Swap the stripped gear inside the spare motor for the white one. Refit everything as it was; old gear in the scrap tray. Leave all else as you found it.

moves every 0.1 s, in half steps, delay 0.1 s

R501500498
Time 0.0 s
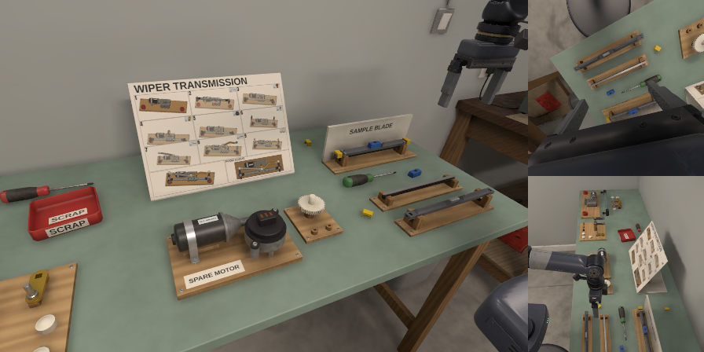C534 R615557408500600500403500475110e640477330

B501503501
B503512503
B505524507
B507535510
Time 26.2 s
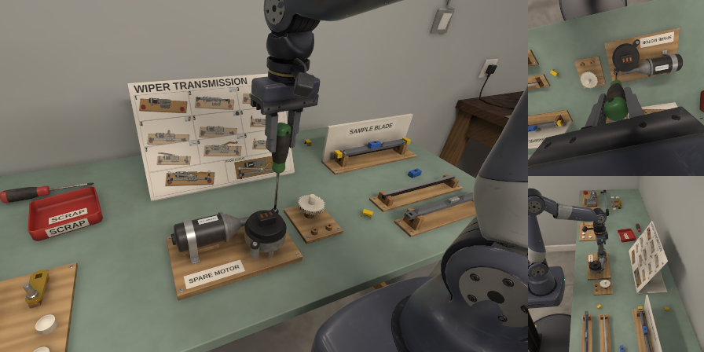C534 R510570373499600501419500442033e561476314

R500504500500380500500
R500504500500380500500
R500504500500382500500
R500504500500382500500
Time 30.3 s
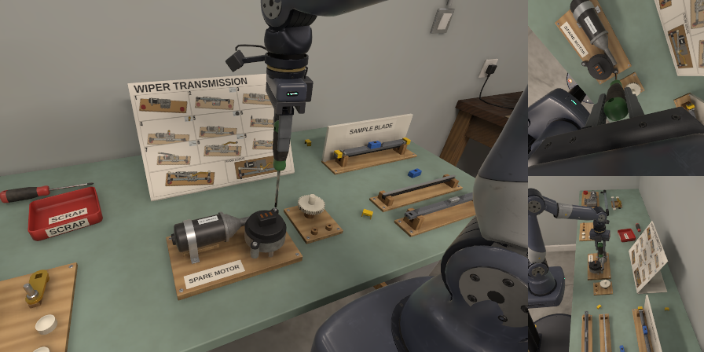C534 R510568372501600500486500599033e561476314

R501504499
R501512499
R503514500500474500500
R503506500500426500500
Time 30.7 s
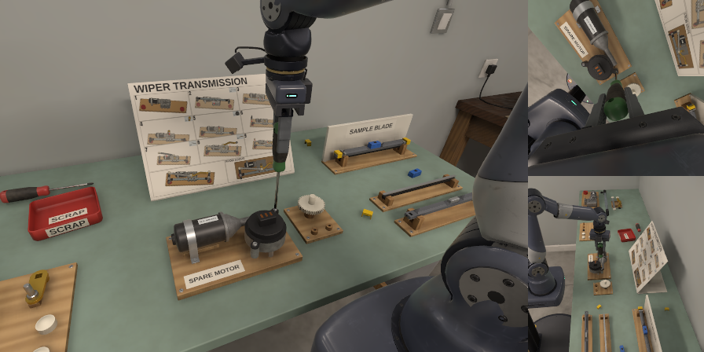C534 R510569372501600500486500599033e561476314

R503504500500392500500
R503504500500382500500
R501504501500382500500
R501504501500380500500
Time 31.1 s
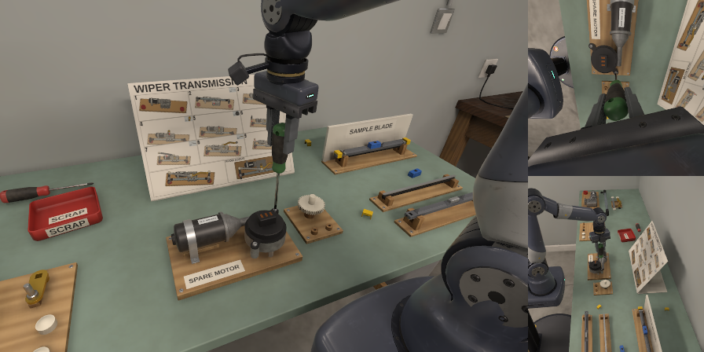C534 R510570372501600501426500567033e561476314

R501504501500380500500
R501504501500382500500
R501504501500382500500
R501504501500382500500
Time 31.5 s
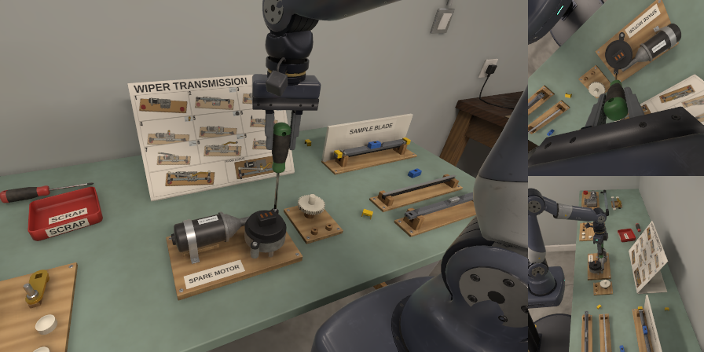C534 R510570373500600501401500483033e561476314

R500504500500378500500
R500504500500380500500
R500504500500382500500
R501504499499380501500
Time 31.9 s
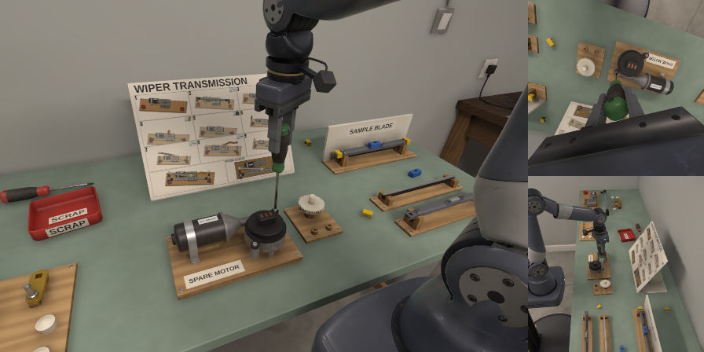C534 R510570373500600501452500412033e561476314

R501504499499378501500
R501504499499382501500
R500504500499382501500
R501504499499380501500
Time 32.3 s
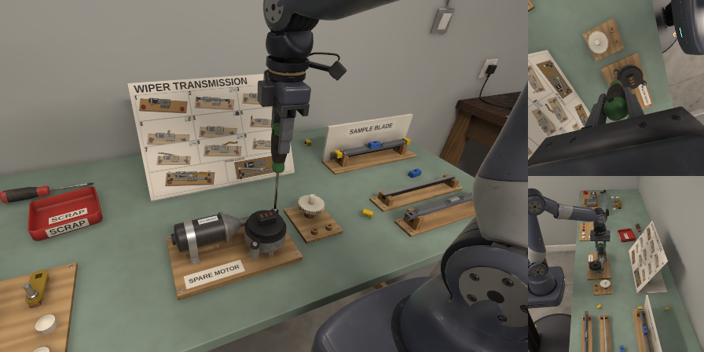C534 R510570373499600500538500408033e561476314

R501504499500380500500
R500504497500380500500
R501504499500380500500
R501504499499380501500
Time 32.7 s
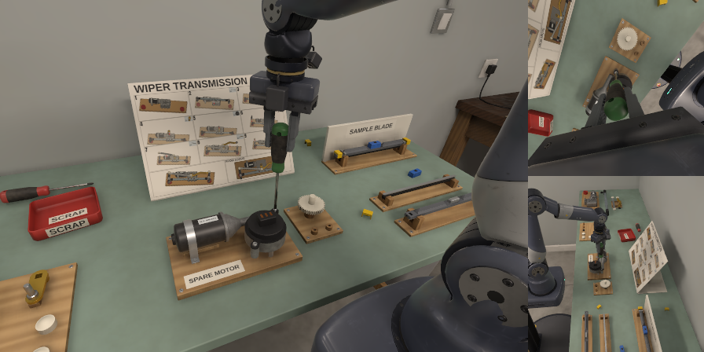C534 R509570373500600499596500472033e560476315

R501498499499406501500
R501490499500456500500
R501486499500514500500
R503490500499572501500
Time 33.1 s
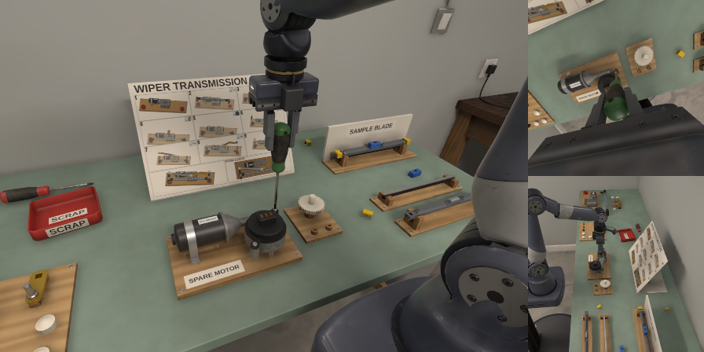C534 R509569373501600499594499535033e560476314

R501498501499608501500
R501500501500618500500
R501500501501616499500
R503498500500616500500
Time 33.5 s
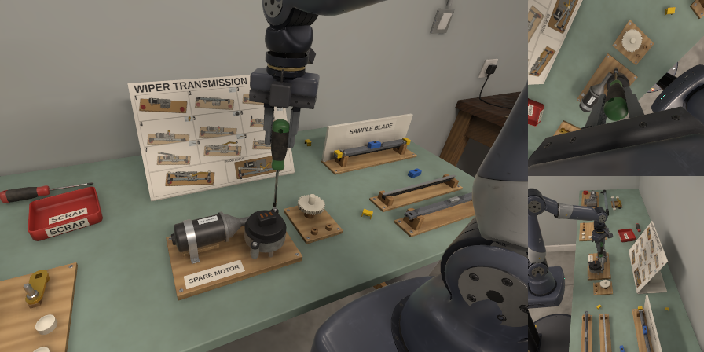C534 R509568373499600499594500466033e561476314

R503498500500616500500
R503498500500616500500
R503498500500618500500
R503500500500618500500
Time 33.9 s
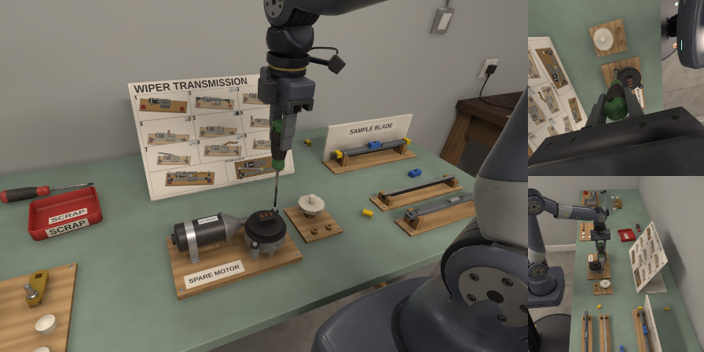C534 R509568373499600500533500406033e561476314

R503500500500618500500
R501498499499618501500
R501498499499620501500
R503500500500620500500
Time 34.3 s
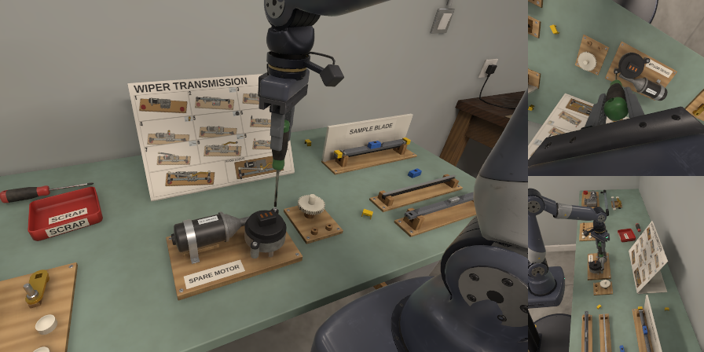C534 R510568373499600501447500415033e562476313

R503500500500618500500
R501498499500618500500
R501498499500618500500
R501498499500618500500
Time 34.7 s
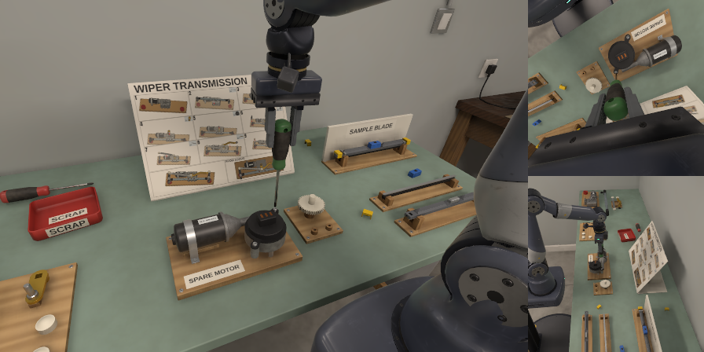C534 R510568373500600501401500488033e562476313

R501498499500620500500
R501500499500620500500
R501500499500618500500
R501498499500618500500
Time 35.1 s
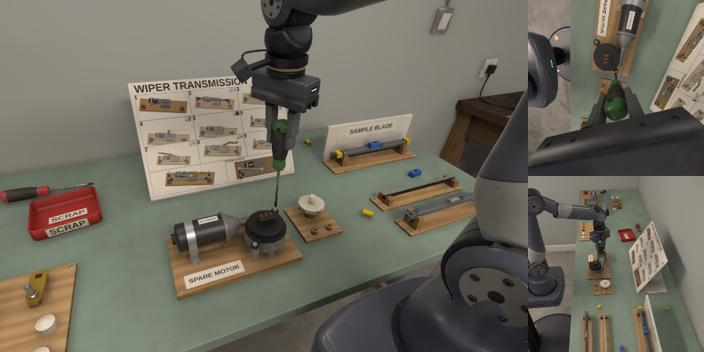C534 R510568373501600501429500571033e561476313

R500498500500590500500
R501498501501544501500
hold
R501500499500502500500
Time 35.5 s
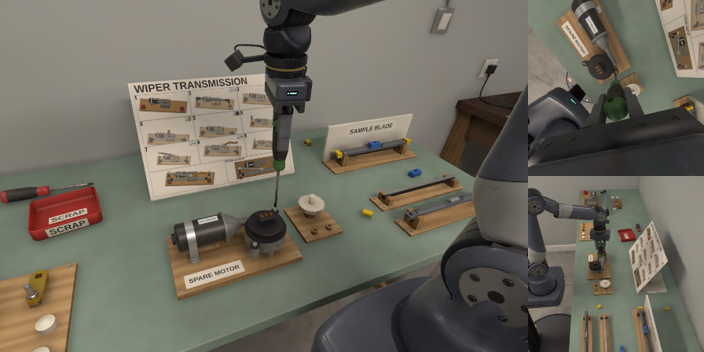C534 R510568373501600500485500599033e561476314

R501500499
hold
R503502500
R503512500
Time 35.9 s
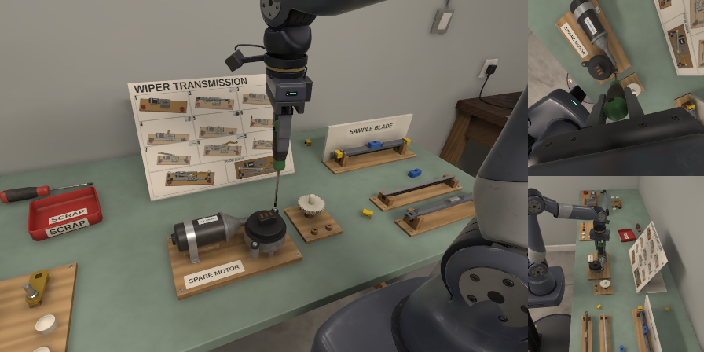C534 R510568372501600500486500599033e561476314

R503514500500472500500
R503506500500426500500
R503504500500394500500
R503504500500382500500
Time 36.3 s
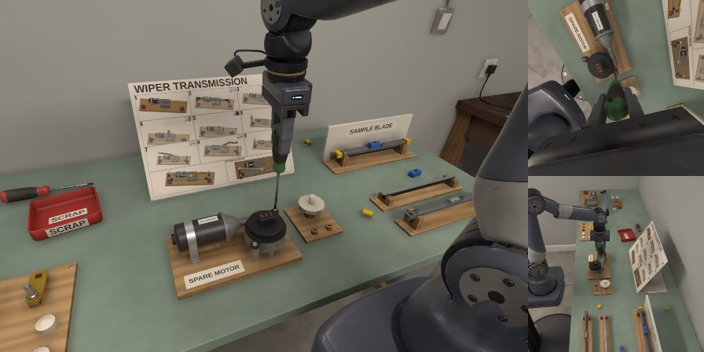C534 R510570372501600501462500592033e561476314

R501504501500382500500
R501504501500382500500
R500504500500380500500
R501504499500380500500
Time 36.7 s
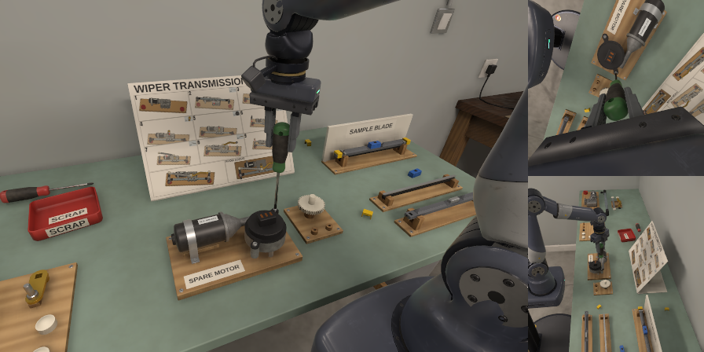C534 R510569373500600501404500528033e561476314

R501504499500380500500
R501504499500380500500
R500504500500380500500
R500504500500382500500
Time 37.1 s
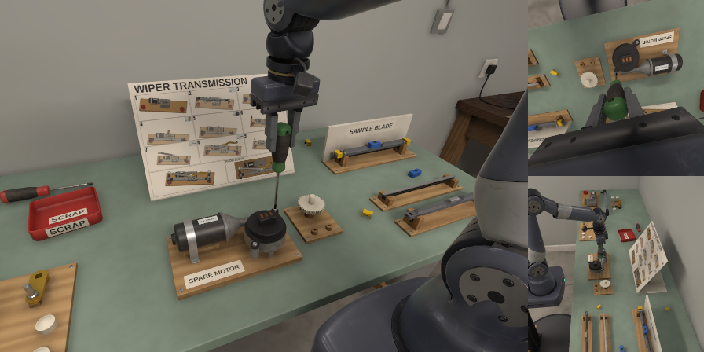C534 R510569373499600501419500442033e561476313

R500504500500380500500
R501504499499380501500
R501504499499380501500
R501504499500380500500
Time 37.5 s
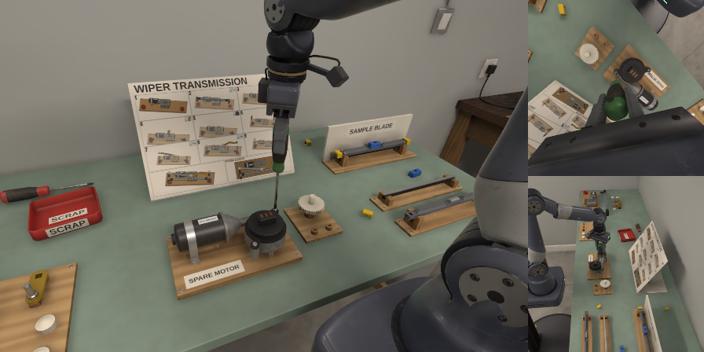C534 R510569373499600500494500400033e561476314

R501504499500380500500
R501504499500380500500
R501504499499382499500
R501504499499380499500
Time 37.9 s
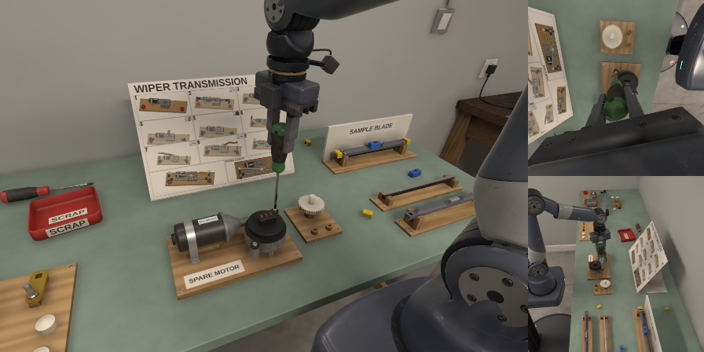C534 R510569373499600500575501433033e561476314

R503504500500380500500
R503504500500380500500
R503500500500406500500
R501490499500456500500
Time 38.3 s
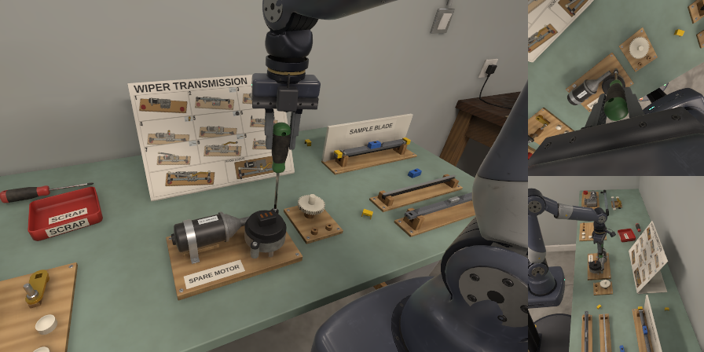C534 R510569373500600499599500517033e561476314

R501486499500514500500
R503492500500572500500
R501498501500608500500
R501498501500618500500
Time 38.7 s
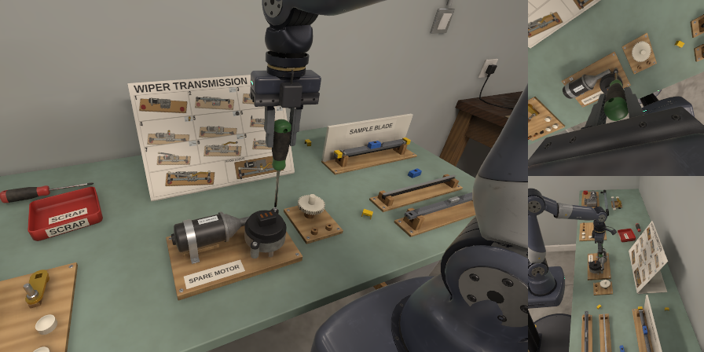C534 R510568372500600499599500511033e561476314

R501498501500618500500
R501498499500618500500
R501500499499618501500
R503500500499620501500
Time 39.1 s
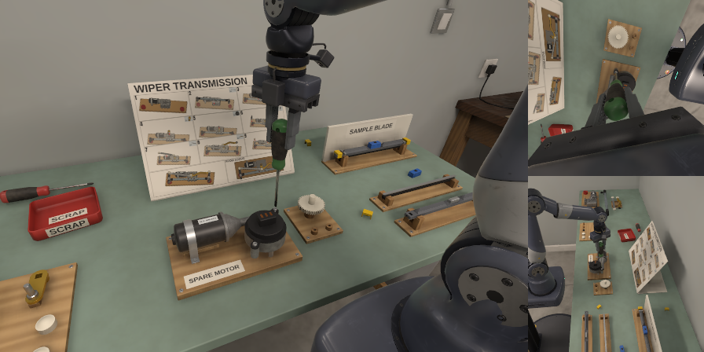C534 R510568373499600499571500430033e561476314

R503498500500618500500
R503498500500618500500
R501498499500620500500
R503498500500618500500
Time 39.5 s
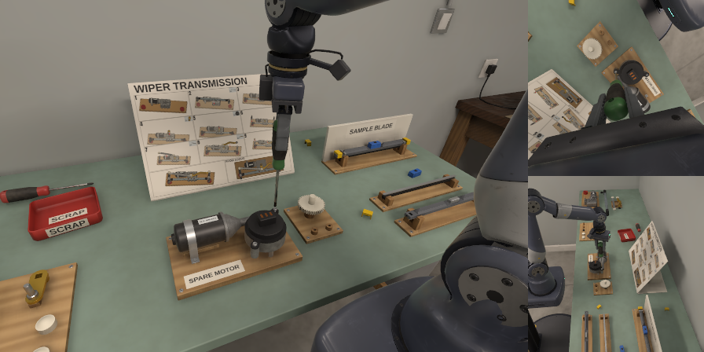C534 R510568373499600500489500401033e562476313

R503500500500620500500
R501500499499618501500
R500498500499618501500
R500498500500618500500
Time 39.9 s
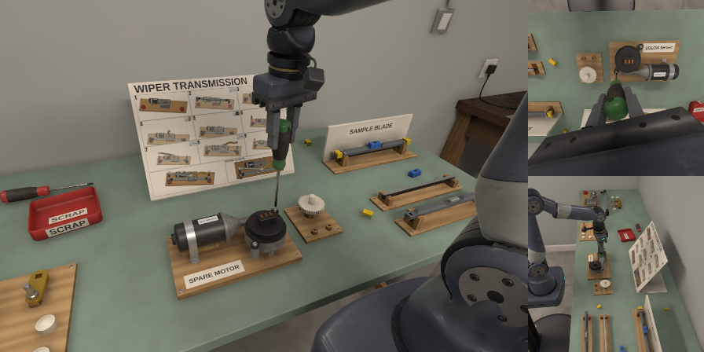C534 R510568373499600501415500447033e562476313

R501500499500620500500
R501500499500618500500
R503498500500618500500
R503498500500620500500
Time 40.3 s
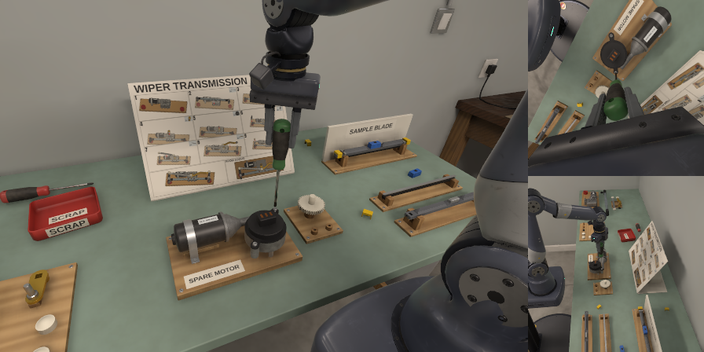C534 R510568373500600501405500532033e561476313

R503498500500620500500
R501498499500620500500
R500500500500592500500
R500500500500542500500
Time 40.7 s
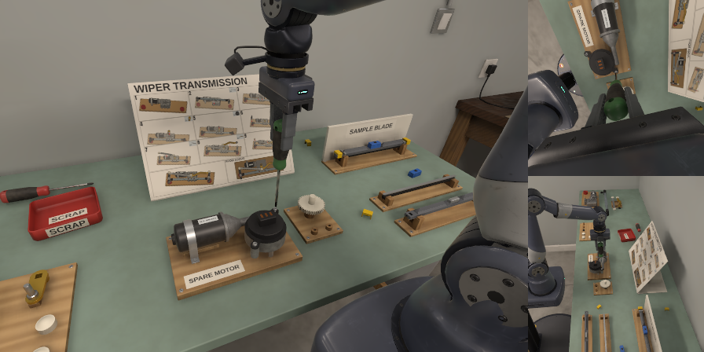C534 R510568372502600500467500594033e561476314

hold
R503498500500502500500
hold
hold
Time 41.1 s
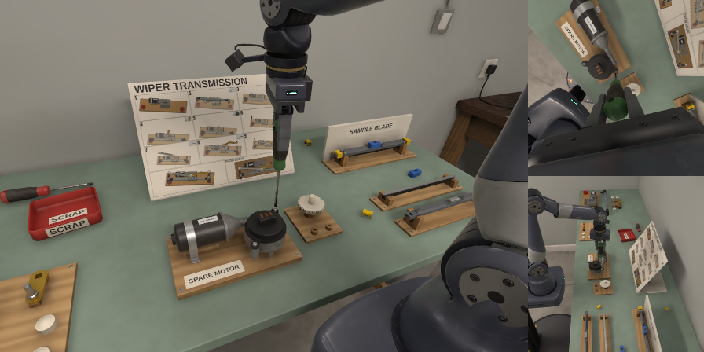C534 R510568373502600500486500599033e561476314

R501508499
R501514499501492501500
R500510500500450500500
R503504500500406500500
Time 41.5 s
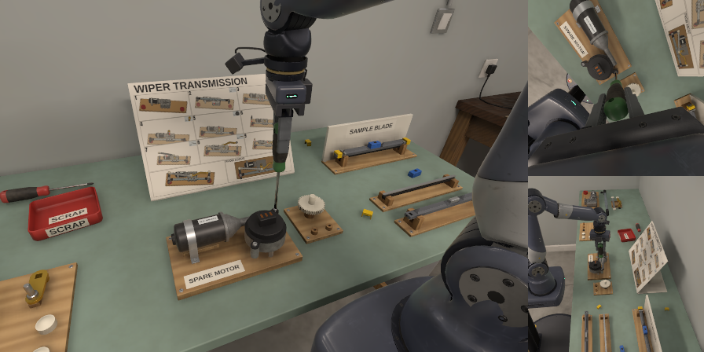C534 R510569372501600501484500599033e561476314

R503504500500386500500
R503504500500382500500
R501504501500382500500
R501504501500380500500
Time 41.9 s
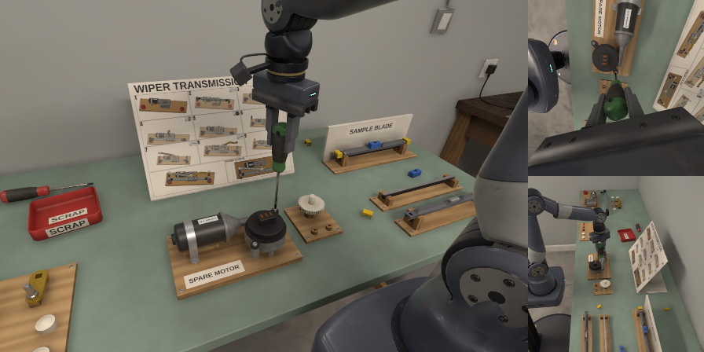C534 R510569373501600501419500559033e561476314

R501504501500382500500
R501504501500378500500
R501504501500382500500
R501504499500380500500
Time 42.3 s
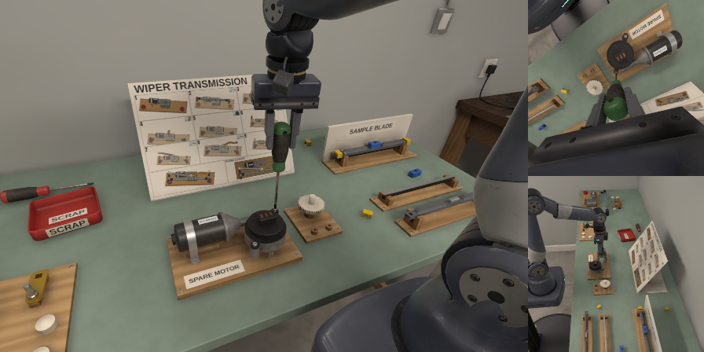C534 R510569373500600501404500473033e561476314

R501504499500380500500
R501504499500380500500
R500504500500380500500
R501504501499382501500
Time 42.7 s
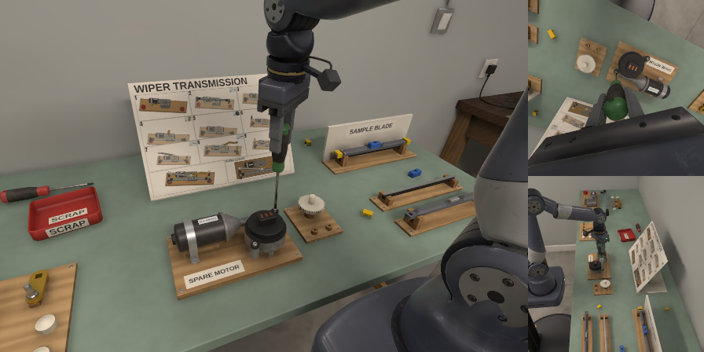C534 R510569373499600501461500408033e561476314

R503504500499382501500
R501504499500382500500
R501504499500382500500
R501504499500388500500
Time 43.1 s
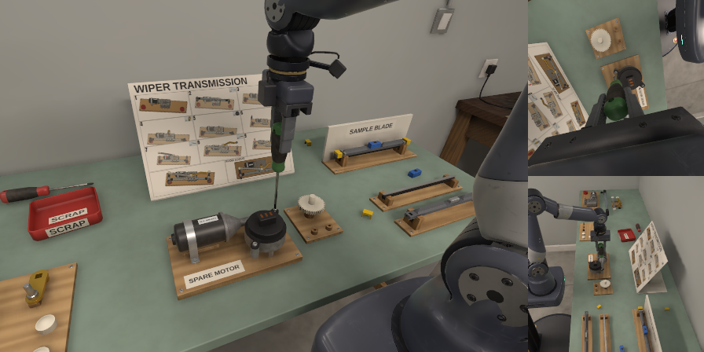C534 R510569373499600499547500412033e561476314

R501504499500430500500
hold
hold
hold
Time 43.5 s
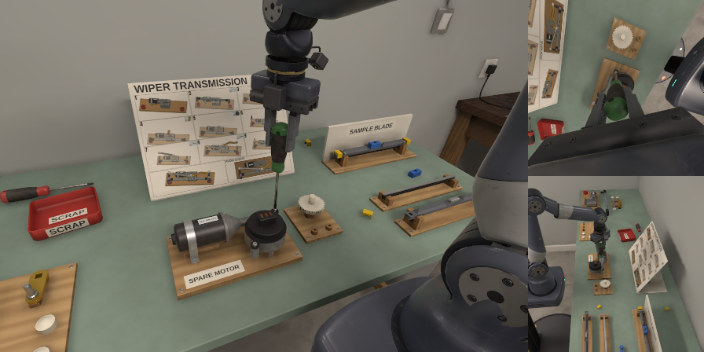C534 R509569373500600499586500448033e561476314

R503492500
R503478500499502501500
R500458497500518500500
R499446493500538500500
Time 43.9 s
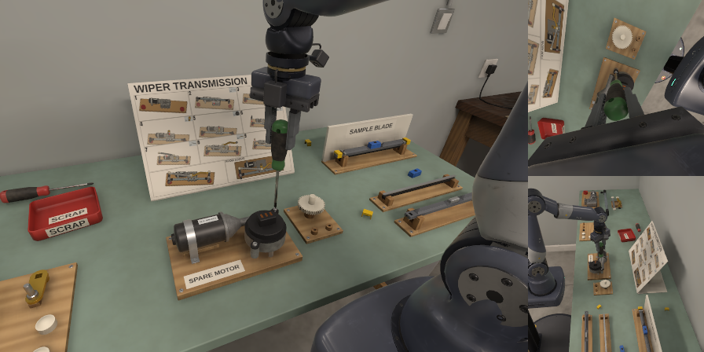C534 R510567373499600499585500448033e561476314

R497454489500566500500
R496468484500592500500
R495478483500604500500
R495478483500606500500
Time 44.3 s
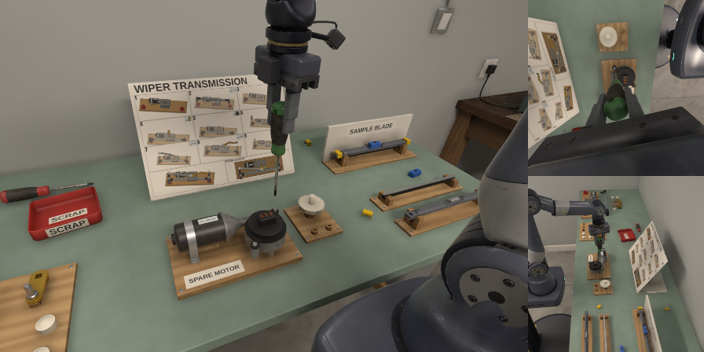C534 R509558370499600499552500414033e564475310

R496482482499604501500
R495484480499606501500
R493488479500606500500
R493492479500606500500
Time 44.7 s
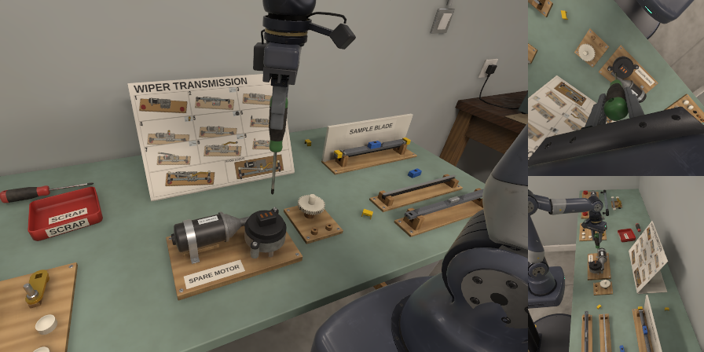C534 R507554366498600500475500403033e566475307

R493496476499606501500
R493496476499606501500
R492498474499606499500
R493500476499604499500
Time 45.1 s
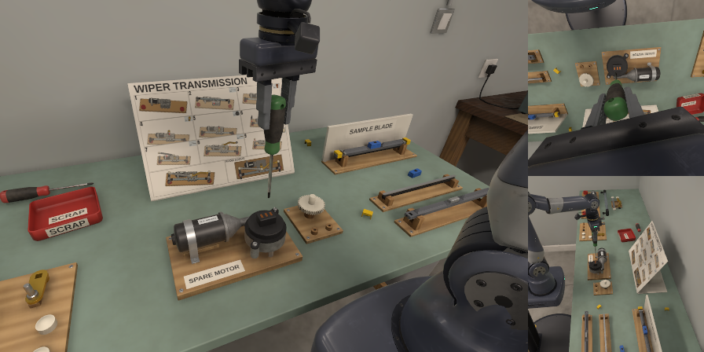C534 R505553361499600501413500451033e568475305

R492502474500606500500
R492504472500606500500
R491510470500604500500
R489516469500606500500
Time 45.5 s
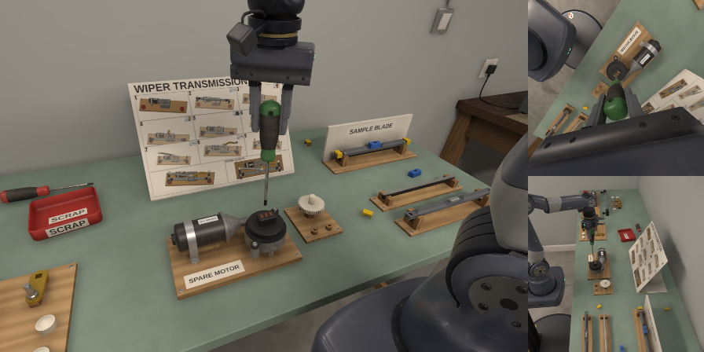C534 R503554355501600501404501527033e568475304

R488524467500602500500
R489528469501590501500
R495534480500560503500
R499534493499524501500
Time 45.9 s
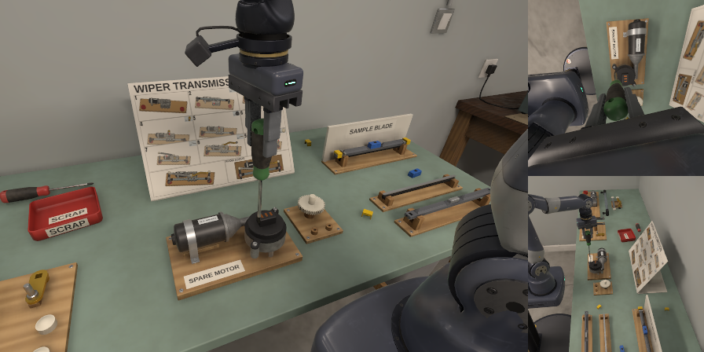C534 R500559348502600501449500586033e568475304

R501522499
R501506499500502500500
hold
hold
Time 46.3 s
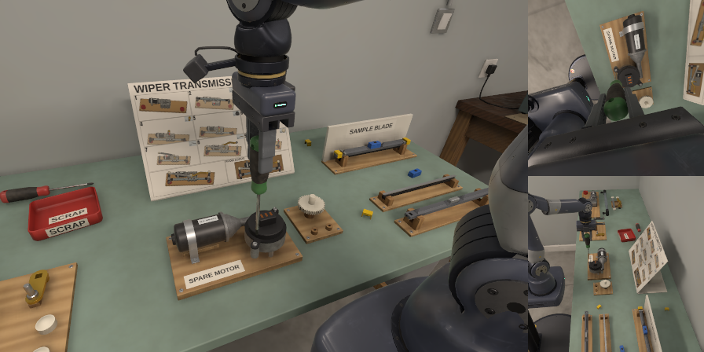C534 R500564347501600500459500591033e567475305

R501500501
hold
R500510500
R499526499
R500534500
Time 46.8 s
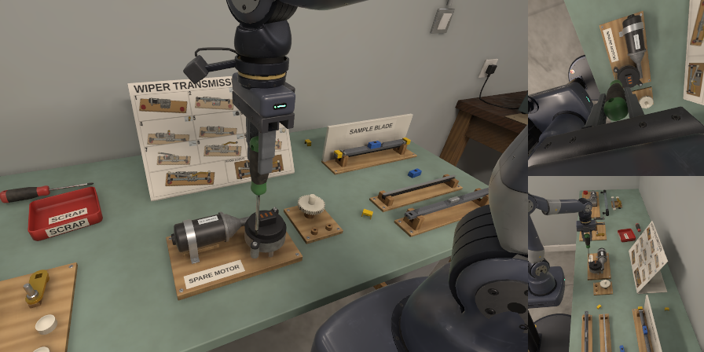C534 R500565347501600500459500591033e566475305

R500528500
R503516500500474500500
R503508500500426500500
R503508500500392500500
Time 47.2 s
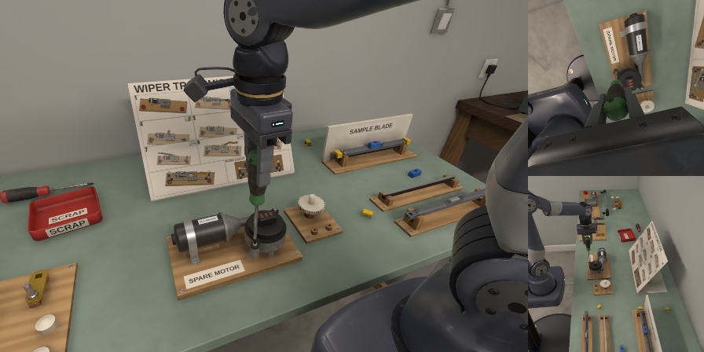C534 R499570347501600501452500588033e564475306

R503508500500382500500
R503508503500382500500
R503508503500380500500
R501508501500382500500
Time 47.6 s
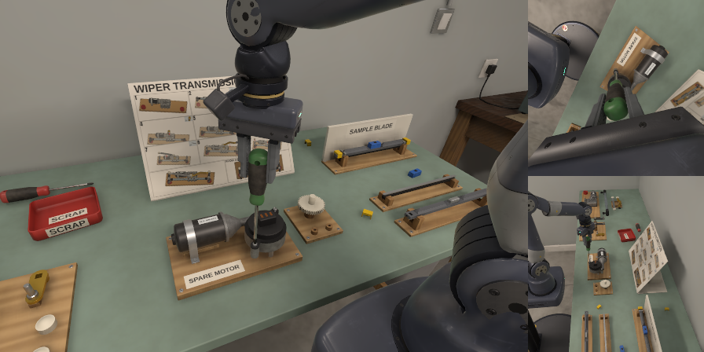C534 R500570347500600501402499522033e565475306

R501508501501380499500
R501508501501378499500
R501508501500380500500
R501508501500382500500
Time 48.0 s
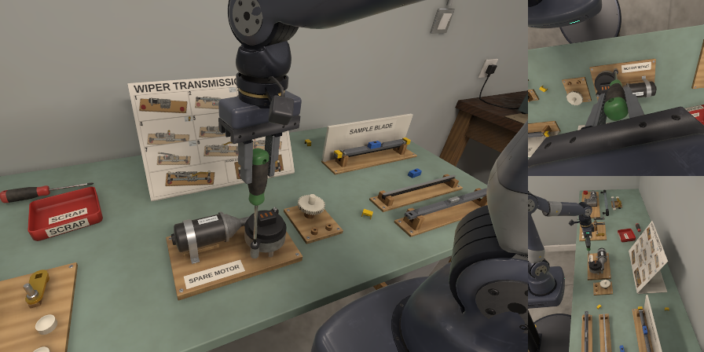C534 R499570347499600501422500437033e565475306

R501508501501380499500
R501508501501378499500
R501506501500380500500
R503506500500380500500
